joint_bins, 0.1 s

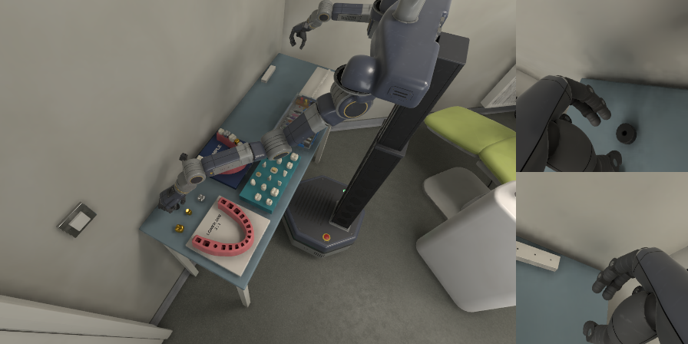R joints 88 72 -97 100 50 -55 37, 473 -420 172, 0 0 -100, 97 -26 0, 33, tips 15 23 124, 24 71 125, 6 71 125, -10 41 66, -21 39 59. L joints 31 46 26 42 -16 -49 -4, 551 603 51, 0 0 -100, -71 -71 0, 38, tips 15 -20 124, 23 -73 125, 6 -74 125, -10 -40 66, -22 -40 59. Torso joints 712. Base. Camera 45 872 1025, 25 -48 -84, -89 -46 0

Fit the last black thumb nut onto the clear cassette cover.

128 128 128 128 128 128 128 86 128 128 128 128 128 128 128 128 128 128 128 128 128 128 128 129 129 127 120 126 134 131 101 128 128 128 128 128 128 128 128 128 128 128 128 128 128 128 128 128 128 128
